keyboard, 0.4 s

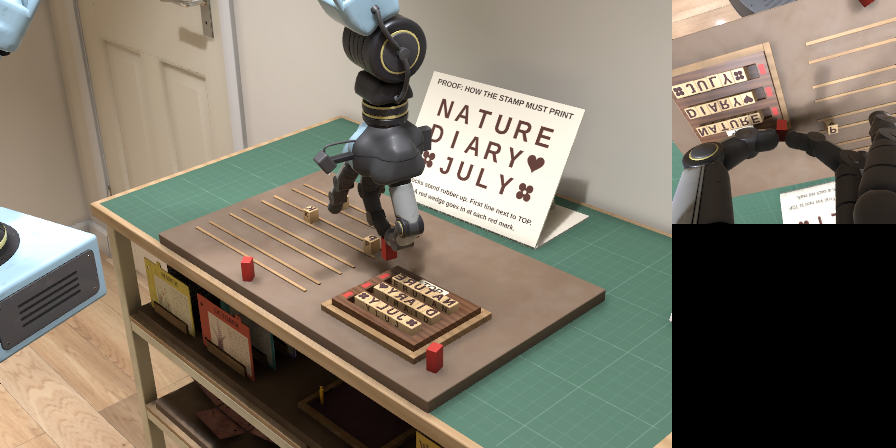R 42 604 1130, 0 100 3, -40 -3 92, 7, tips 0 -19 158, 30 113 166, 0 11 160, -30 112 166. Camera 695, -2 46 89, 100 5 0

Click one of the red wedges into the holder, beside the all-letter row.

> a2 f5 s22 q15 x4
